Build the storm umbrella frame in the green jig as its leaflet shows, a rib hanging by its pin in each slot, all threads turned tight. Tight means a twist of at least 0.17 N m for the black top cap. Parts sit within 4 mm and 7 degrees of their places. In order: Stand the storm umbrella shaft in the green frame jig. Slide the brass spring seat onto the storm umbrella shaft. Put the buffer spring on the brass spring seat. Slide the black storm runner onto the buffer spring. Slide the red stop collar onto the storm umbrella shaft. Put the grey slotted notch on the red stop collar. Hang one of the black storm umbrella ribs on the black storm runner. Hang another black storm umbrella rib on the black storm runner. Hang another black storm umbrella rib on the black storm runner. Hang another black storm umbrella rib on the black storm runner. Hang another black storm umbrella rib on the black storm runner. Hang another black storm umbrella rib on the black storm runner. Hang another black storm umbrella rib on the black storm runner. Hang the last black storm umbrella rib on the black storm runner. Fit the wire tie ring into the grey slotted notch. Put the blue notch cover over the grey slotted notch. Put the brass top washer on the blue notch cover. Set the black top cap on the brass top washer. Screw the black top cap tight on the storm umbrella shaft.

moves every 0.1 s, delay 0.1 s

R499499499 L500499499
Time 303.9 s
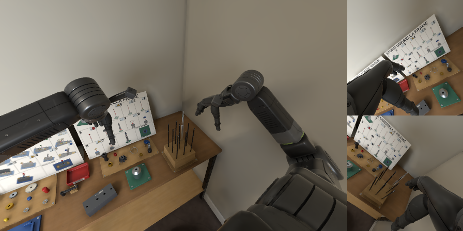C538 R536595361500600500443500582096t515488623i521606624m504606625r487607622l472604602e602593307 L442591340500600500557500418096t515512623i521394624m504394625r487393622l472396602e400554262 E465538

hold
R497498499 B500500498
R496498500500499500500 L499499498 B501501495
R494498500500498500500 B502502492
R492499501500497500500 B502502490
R489499501500497500500 B502502488
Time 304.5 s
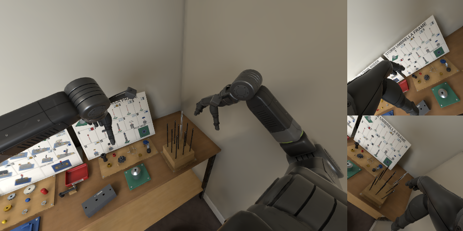C538 R534595362500600500442500581096t515488623i521606624m504606625r487607622l472604602e602591308 L441591340500600500557500418096t515512623i521394624m504394625r487393622l472396602e400554263 E465538

R489499502500497500500 B503502485
R488499502501497500500 B504503483
R486499502501496500500 B504503482
R484499502500496500500 B504504480
R483498502500495500500 B504504479
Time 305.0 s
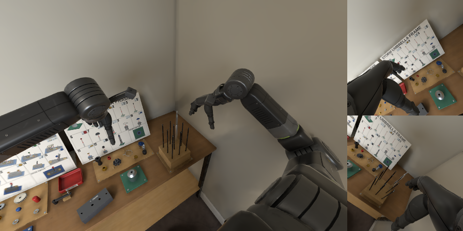C538 R528595363500600500436500577096t515488623i521606624m504606625r487607622l472604602e601586312 L442591340500600500557500418096t515512623i521394624m504394625r487393622l472396602e400554262 E465538

R482498502500495501500 B504504478
R482498501500495501500 B505504477
R482499501500495500500 B505504476
R482499501500495500500 B505504477
R481499501501495500500 B505504477
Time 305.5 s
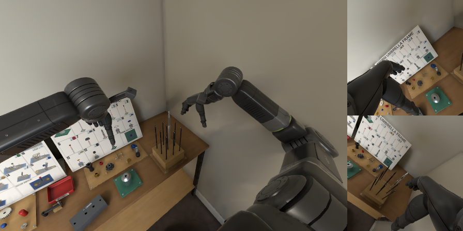C538 R519595365500600499430501571096t515488623i521606624m504606625r487607622l472604602e598583318 L442591340500600500557500418096t515512623i521394624m504394625r487393622l472396602e400554262 E465538

R481499500501495501500 B505504476
R481498500500495501500 B504504476
R483498500500495500500 B504504478
R484499499500495500500 B504504479
R485499499500496500500 B504504481
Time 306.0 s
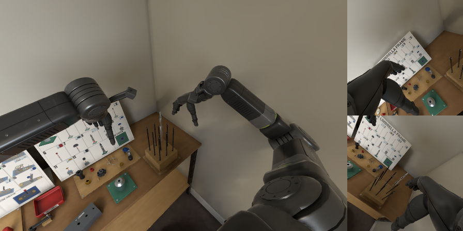C538 R511595365500600500424500565096t515488623i521606624m504606625r487607622l472604602e591586322 L442591340500600500557500418096t515512623i521394624m504394625r487393622l472396602e400554263 E465538

R485499498500496500500 B504504482
R486498498500496500500 B504503483
R488498498501497500500 B503502485
R491499498501498500500 B502502488
R493499498500498500500 B502502490
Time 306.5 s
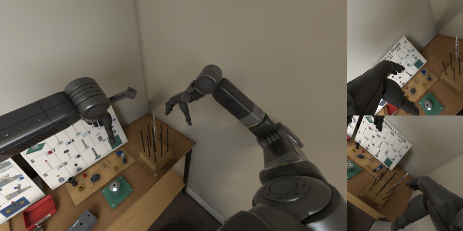C539 R505595365500600500420500560096t515488623i521606624m504606625r487607622l472604602e585588326 L442591340500600500557500418096t515512623i521394624m504394625r487393622l472396602e401554263 E465538

R494498498500498500500 B502502492
R495498498 B501501495
R497499498 B500500497
hold
hold
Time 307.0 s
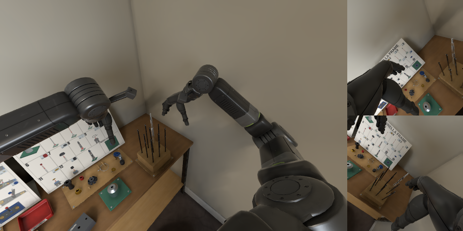C538 R502595365500600500419500559096t515488623i521606624m504606625r487607622l472604602e583588327 L442591340500600500557500418096t515512623i521394624m504394625r487393622l472396602e401554262 E465538

hold
hold
hold
L500500498
R500498498e500502501 L500502498e502514502
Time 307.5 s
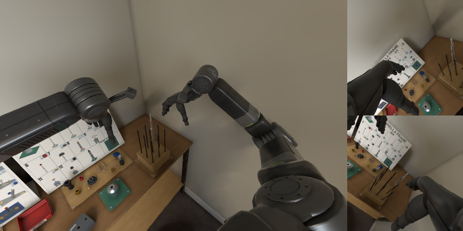C538 R502595365500600500419500559096t515488623i521606624m504606625r487607622l472604602e583588327 L442591340500600500557500418096t515512623i521394624m504394625r487393622l472396602e401554262 E465538

Re498504503 L500506499e503525504
R500498499e497507505 L500511499e504532504
Re495509506 L500514499e504533504
Re494511508 L500516498e504535505
R500497498e493513509 L499518498e504537505
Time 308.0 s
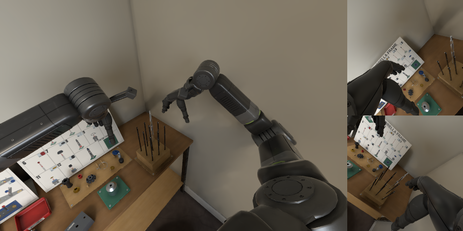C539 R503590364500600500419500559096t515488623i521606624m504606625r487607622l472604602e582587329 L442591339500600500557500418096t515512623i521394624m504394625r487393622l472396602e402564263 E465538

Re492514510 L499521499e504539505
Re492513510 L500521499e504538506
R499499498e491514511 L500521499e504538506
Re491513511 L500520498e504537506
Re491512510 L499518498e505535506
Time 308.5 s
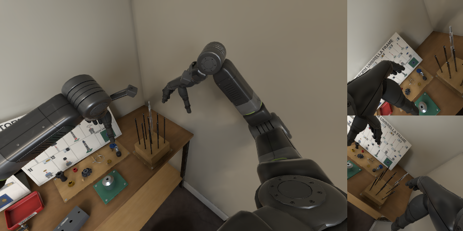C540 R505578361500600500419500559096t515488623i521606624m504606625r487607622l472604602e579582331 L444590336500600500557500418096t515512623i521394624m504394625r487393622l472396602e406571263 E465538

Re492511509 L500517498e506533506
R500499499e494509507 L500513499e506529506
Re495507506 L500510498e507525505
L500506498e507520504
R499499498 Le508515503
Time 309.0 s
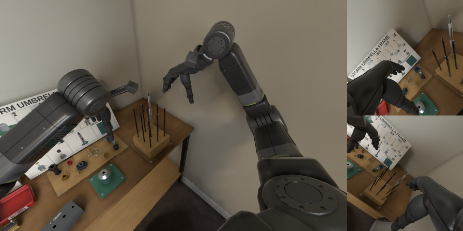C541 R507570358500600500419500559096t515488623i521606624m504606625r487607622l472604602e578577331 L446589333500600500557500418096t515512623i521394624m504394625r487393622l472396602e410577262 E465538

hold
hold
hold
E512502
E538507
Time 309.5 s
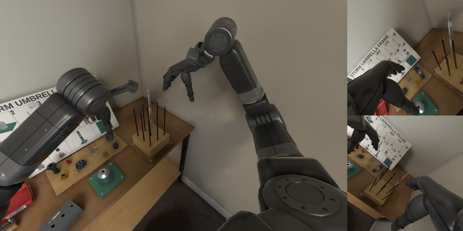C541 R507569358500600500419500559096t515488623i521606624m504606625r487607622l472604602e578577331 L447589333500600500557500418096t515512623i521394624m504394625r487393622l472396602e412578263 E465538

E571512
E598517
E610519
E602517
E575513
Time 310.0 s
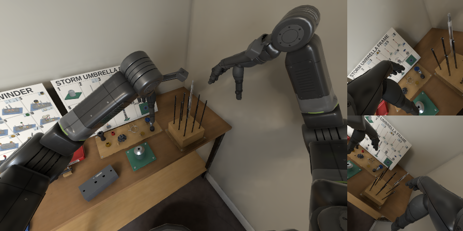C546 R560567345500600500450500587096t515488623i521606624m504606625r487607622l472604602e614575291 L494587346500600500518500402096t515512623i521394624m504394625r487393622l472396602e434576297 E490542

hold
hold
hold
hold
hold
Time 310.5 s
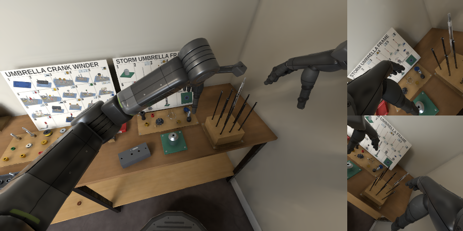C548 R582567331500600500469500595096t515488623i521606624m504606625r487607622l472604602e624574268 L518586346500600500498500400096t515512623i521394624m504394625r487393622l472396602e449575309 E501544

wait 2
Lm500501500
Li498500500m500515500r500508501l500501501
Li496500500m500547485r500538496l502520507
Li495500500m501555465r502563471l505552499
Lm502543453r502555450l507563471
Li498500500m502519463r502528451l505543452
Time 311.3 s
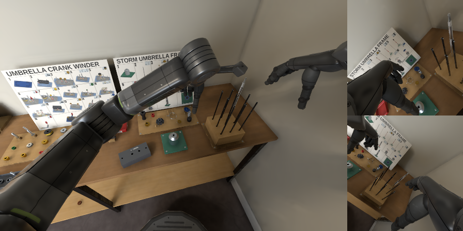C548 R582567331500600500469500595096t515488623i521606624m504606625r487607622l472604602e624574268 L518586346500600500498500400074t515512623i516395624m505451593r489455595l477447601e449575309 E501544

Lr501505472l502514460
Ll501500484
Lr500499497l501500498
Rm500499500 Lr500500498l501500498
Ri498500500m500485500r500492501l500499501 Ll500499497
Ri496500500m500453485r500462496l502480507
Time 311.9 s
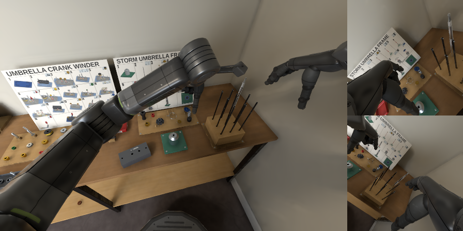C548 R582567331500600500469500595096t515488623i521606624m504606625r487607622l472604602e624574268 L518586346500600500498500400071t515512623i516395624m506457574r490460566l479461562e449575309 E501544

Ri495500500m501444465r502437471l505448498
Rm502457453r502446450l507437471
Ri498500500m502481463r502472451l505457452
Rm501495482r501495472l502486460
Rm501499494l500500482
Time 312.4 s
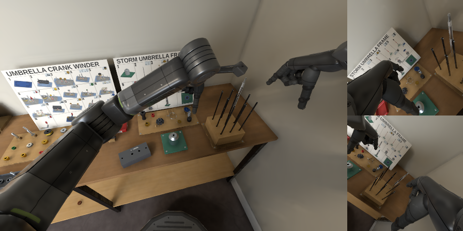C548 R582567331500600500469500595071t515488623i516604624m506544577r489540572l479537570e624574268 L518586346500600500498500400071t515512623i516395624m506457574r490460566l479461560e449575309 E501544

Rr500501497
R498499501t500505501i499495501r500500498l501500498 L497500499500501500500t500495501i500505501
R496499506t500511501i499489501e500497502 L494500500500503500500t500489501i499511501
R493500515501501500500t500512501i500488501e499494505 L487501502500507500500t500489501i500511501e480496502
R490501525502502500500t500513500i500487500e495495511 L479502504500511500500t500487500i500513500e467492502
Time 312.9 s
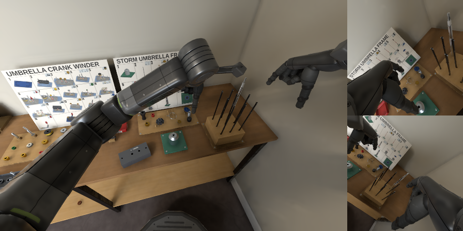C548 R581567333500600500469500595060t515495624i515597625m506544574r490540566l479539560e624573269 L517587346500600500495500400060t515505624i515403625m506457574r490460566l479461560e445575309 E501544

R486501534503503501500t500512500i500487500 L471502505500514500500t500487500i500513500e455490500
R483502541504503501500t500513500i500487500 L466503505500517499500t500487500i500513500e452496496
R482503544504503501500t500514500i500487500 L464504506500519499500t500487500i500513500e453502491
R482504544504503501500t500512500i500488500 L463504507500520500500t500488500i500512500
R484504540504503501500t500510500i500488500 L463504506500520500500t500490500i500505500
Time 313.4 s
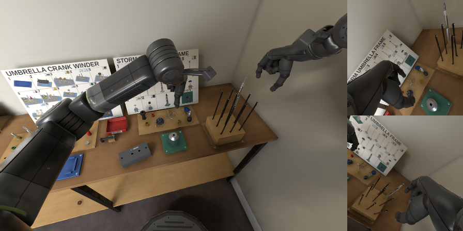C548 R575568352499600504473496596031t515515624i515577625m506544574r490540566l479539560e615573281 L502589349500600500468500405031t515486624i515422625m506457574r490460566l479461560e423574306 E501544

R487506532503503500500t500509500i500490500 L463505506500520500500t500498500i500504500e465512485
R491506523502502500500t500509500i500495500 L463504506500519499500t500498500e468512484
R494505513502501500500t500501500i500499500 L463504507500520499500i500503500
R497503505t500508498i501490498m500500499r500500499l500500499 L463504507500520500500t501487497i501513497m500500498r500500498l500500498
Rt500501500i500498500m499500500r501500500l500501500 L464504506500520500500t500498500i500502500m500499500r501500500l500500499
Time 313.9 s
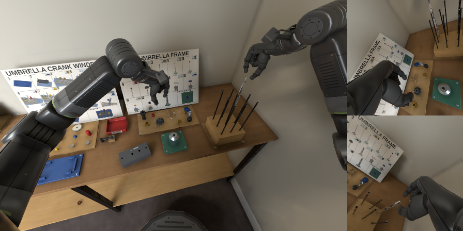C549 R570571365498600508476492597015t515525624i515567625m507544574r490540566l479539560e610574286 L484591353500600500438500422021t515479624i515429625m506457574r490460566l479461560e407578298 E501544

Rt501507499i501494499r500500499 L465504506500519500500t501489498i501510498m500499498r500500499l500500498
Rt501517495i502485495m500500497r500501498l500501498 L468503506500517500500t499505501i499493501m500500501r500500501l500500501
Rt499500500i499500500m501500500r500500501l500499500 L476503504500513500500i499495501m500500501
Rt499495502i499507502m500500501r500500501l500499501 L483502503500509500500r500500501
R500499499t499490503l500500501 L490500501500505500500
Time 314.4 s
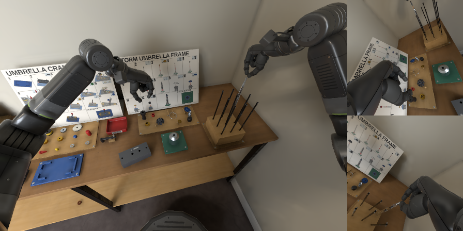C548 R570572365498600508476492597000t515536622i516556623m507544573r490540565l478539559e610574286 L470593356500600500418500442018t515476624i515430625m506457574r490460566l478461559e399578293 E501544

hold
hold
Rl501500500
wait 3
R499498499
R499497498 L500498498
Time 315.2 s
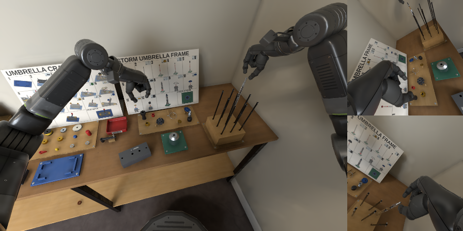C548 R570572365498600508476492597010t515529624i515565626m506544575r490540566l479539559e610574286 L468593356500600500417500444020t515478624i515429625m506456574r490460566l478461560e399578293 E501544

hold
hold
hold
R501506500
R501514500
R501525499
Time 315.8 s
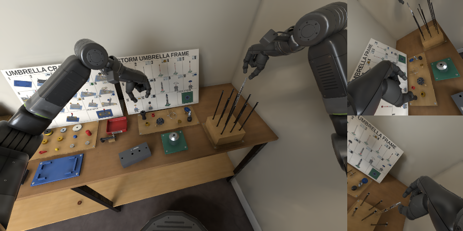C548 R570573365498600508476492597010t515529624i515565626m506544575r490540566l479539559e610575286 L468593356500600500417500444020t515478624i515429625m506456574r490460566l478461560e399578293 E501544

R501530499
R501529499
R500521499
R499511499
hold
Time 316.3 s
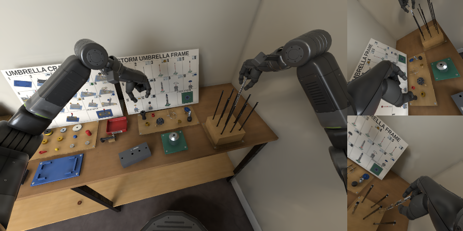C548 R570586365498600508477492597010t515529624i515565626m506544575r490540566l479539559e611582281 L468593356500600500417500444020t515478624i515429625m506456574r490460566l478461560e399578293 E501544

hold
Rt500503500i500497500
Rt500505500i500494500
hold
Rt500505500i500494500
Rt500504500i501494500
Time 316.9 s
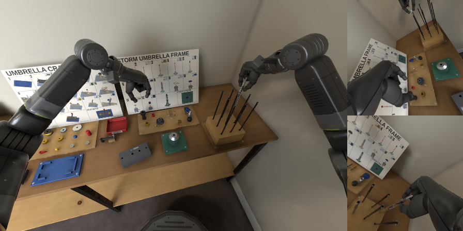C548 R570586365498600508477492597003t515533624i516559626m506544575r490540566l479539559e612582281 L468593356500600500417500444020t515478624i515429625m506456574r490460566l478461560e399578293 E501544

Rt500504500i501494500
Rt500501500i500497499
Rt501507498i501492497m500500498r500500499l500500499
Rt501514495i502486494m500500497r500500497l500500497
Rt502518493i503483493
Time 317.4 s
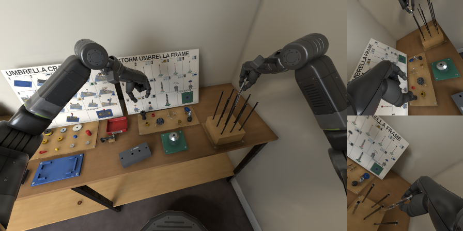C548 R570586365498600508477492597000t515535625i516556626m506544574r490540565l479539559e612582281 L468593356500600500417500444020t515478624i515429625m506456574r490460566l478461560e399578293 E501544

Rm500500497r500500497
Rt502518494i503483493m500500497r500500497l501501498
Rt502517494m500500497l501501498
Rm500500497r500500497l501501498
Rm500500497r500500497l500500498
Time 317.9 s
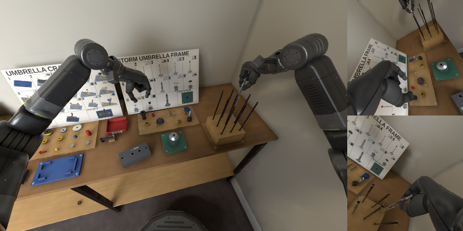C548 R570586365498600508476492597000t515536624i516555626m506544569r490540561l479540555e612582281 L468593356500600500417500444020t515478624i515429625m506456574r490460566l478461560e399578293 E501544

hold
R500496499m500500497r500501497l500500498
R500493499
R500487499m500500497l500501498
R499481499
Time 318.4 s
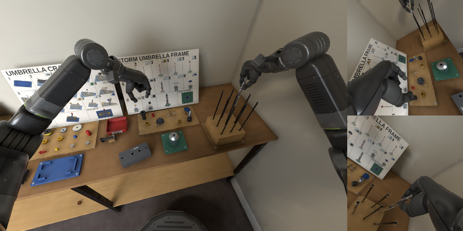C548 R570584365498600508477492597000t515536624i516555626m506544565r490541557l479541552e611581282 L468593356500600500417500444020t515478624i515429625m506456574r490460566l478461560e399578293 E501544

R499477499m500501498r499501499
R499476499
R499476499
R499476500r500502499
R496479502
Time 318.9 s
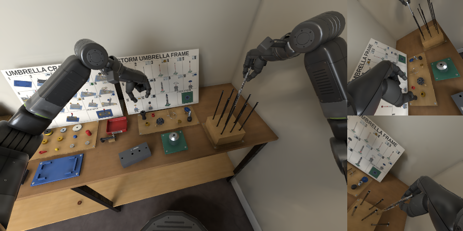C548 R570573366498600508477492597000t515536624i516555626m506545563r490542556l478541551e610575286 L468593356500600500417500444020t515478624i515429625m506456574r490460566l478461560e399578293 E501544

R491484504
R484490505
R478495505
R470497503
R463499500
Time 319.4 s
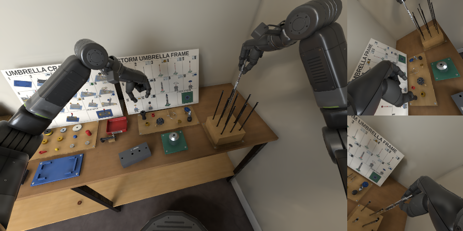C548 R562569368498600508476492597000t515536624i516555626m506545563r490543556l478541551e604572292 L468593356500600500417500444020t515478624i515429625m506456574r490460566l478461560e399578293 E501544

R457499496
R452498491
R449498484
R448498477
R449499472
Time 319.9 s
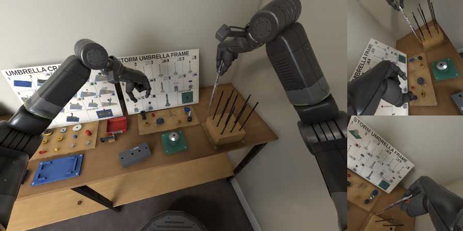C548 R538569363498600508477492597000t515536624i516555626m506545563r490543556l478541551e593573298 L468593356500600500417500444020t515478624i515429625m506456574r490460566l478461560e399578293 E501544

R450499468e476500511
R451499467e480493510
R453499466e487482509
R457500469e491475509
R462502471e492474508
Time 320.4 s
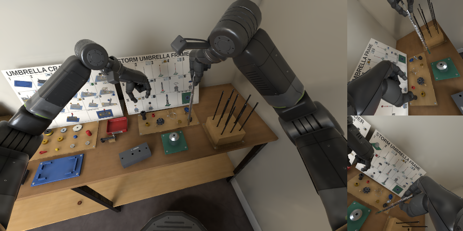C548 R514570347499600509477491597000t515536624i516555626m506545563r490543556l478541551e584568304 L468593356500600500417500444020t515478624i515429625m506456574r490460566l478461560e399578293 E501544

R468502476e491476507
R475501481500500501500e490483505
R482501485e491490504
R487501489e493493503
R494500494e497495501
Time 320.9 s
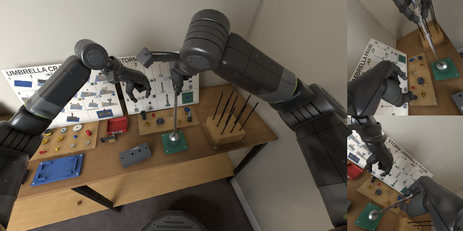C548 R502571339498600509477491597000t515536624i516555626m506545563r490543556l478541551e580559306 L468593356500600500417500444020t515478624i515429625m506456574r490460566l478461560e399578293 E501544

R498499497e499497500
hold
hold
hold
hold
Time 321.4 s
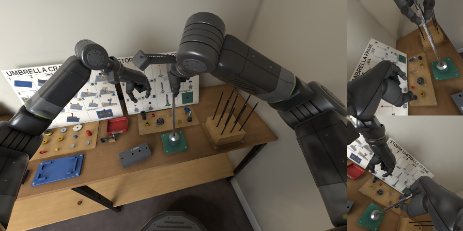C548 R501571338498600508477491597000t515536624i516555626m506545563r490543556l478541551e580559306 L468594356500600500417500444020t515478624i515429625m506456574r490460566l478461560e399578293 E501544

hold
hold
R502499499
hold
hold
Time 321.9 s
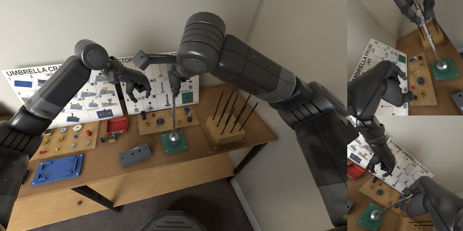C548 R501571338498600508477491597000t515536624i516555626m506545563r490543556l478541551e580559306 L468594356500600500417500444020t515478624i515429625m506456574r490460566l478461560e399578293 E501544

hold
hold
R501499499
hold
R502500499
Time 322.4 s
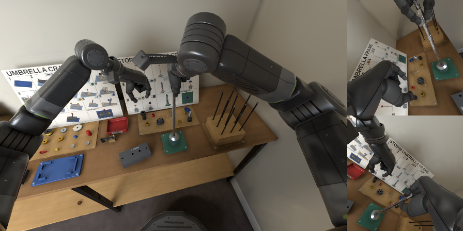C548 R501571338498600508477491597000t515536624i516555626m506545563r490543556l478541551e580559306 L468594356500600500417500444020t515478624i515429625m506456574r490460566l478461560e399578293 E501544

hold
R502500499
R501500500
R501500500
R501501499
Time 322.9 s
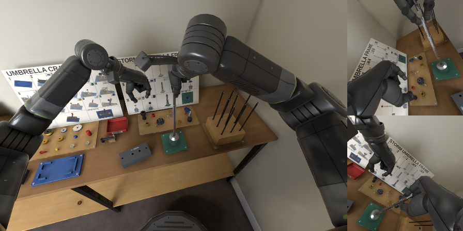C548 R502572339498600508477491597000t515536624i516555626m506545563r490543556l478541551e580560306 L468594356500600500417500444020t515478624i515429625m506456574r490460566l478461560e399578293 E501544

R501502499
R501503499
R501502499
R501502499
R501501499
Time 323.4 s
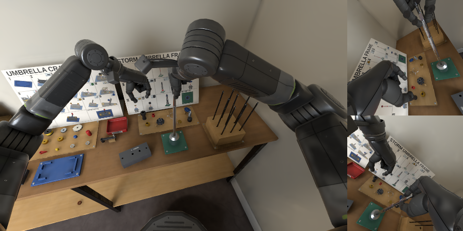C548 R502574339498600508477491597000t515536624i516555626m506545563r490543556l478541551e581561306 L468594356500600500417500444020t515478624i515429625m506456574r490460566l478461560e399578293 E501544

hold
hold
R501502499t503518494
R500506499
R500511498
R500514498
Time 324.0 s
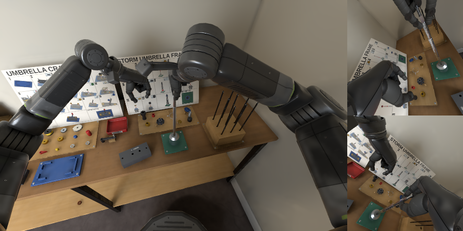C548 R502576339498600508477491597000t515536624i516555626m506545563r490543556l478541551e581563305 L468594356500600500417500444020t515478624i515429625m506456574r490460566l478461560e399578293 E501544

R500517499
R500517499
R501513499
R501507499t502513495i502487495
R501503499t501505499i501496499
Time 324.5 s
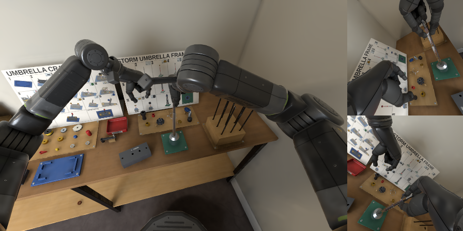C548 R502584339498600508477491597000t515536624i516555626m506545563r490543556l478541551e582567304 L468594356500600500417500444020t515478624i515429625m506456574r490460566l478461560e399578293 E501544

Rt500499500i500501500
Rt500499500i500501500
Rt500498500i500502500
Rt500498500
Rt500495500i499507500m500500502r500499501l500499501
Rt500495500m500501504r500499502l501498503
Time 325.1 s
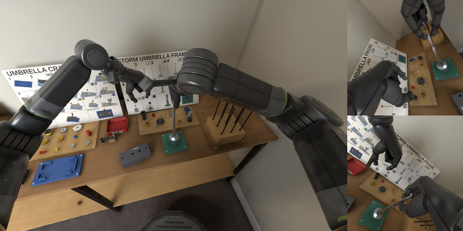C548 R501584339498600508477491597005t515532625i516559626m506545563r490543556l478541551e582567304 L468594356500600500417500444020t515478624i515429625m506456574r490460566l478461560e399578293 E501544

Rt500497500m500499505r500498506l500498505
Rm500498507r500499504
Rr500499506
Rm500499505r500499505l501500502
Rm500500502
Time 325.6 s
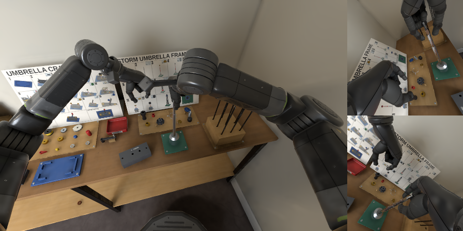C548 R502584339498600508477491597009t515529625i515564626m506543572r490541563l478539556e582567304 L468594356500600500417500444020t515478624i515429625m506456574r490460566l478461560e399578293 E501544

Rm500500502l501500502
Rr500500501l500500502
hold
hold
Rl500500501
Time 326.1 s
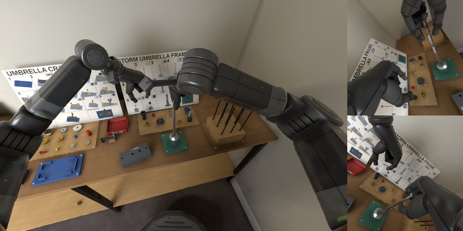C548 R502584339498600508477491597009t515529625i515564626m506543574r490540566l479539559e582567304 L468594356500600500417500444020t515478624i515429625m506456574r490460566l478461560e399578293 E501544

hold
Lt500499500i500502500
R504498499 L500500499500499500500t500497500i500503500
R508497500m500500501 L500502499500497499500t501489498i501511497m500500498r500500498l501500498
R515493503500499499500 L500505500500493498500t500498500i500502500m500500501r500500501l501500500
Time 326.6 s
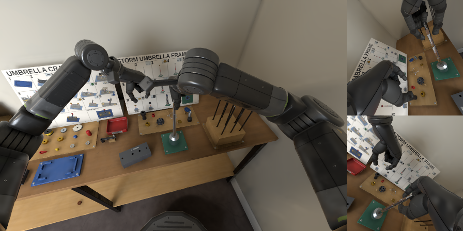C548 R503584339498600508477491597009t515529625i515564626m506543574r490540566l478539560e583567304 L468594356501600500418500443014t515474624i515433625m506456574r490460566l478461559e399578293 E501544

R521489505500498499500t500502500i500498500 L500507500500489497500t501493499i501508499m500500499r500500499l501500499
R526486508500495500500 L499510500500485496500t499504501i499496501m500500501r500500501l500500501
R529486509499491500500 L498512500500483496500
R529487512498487499500 L498513500500482496500i499495501
R528488513498483499500 L498513501500481495500
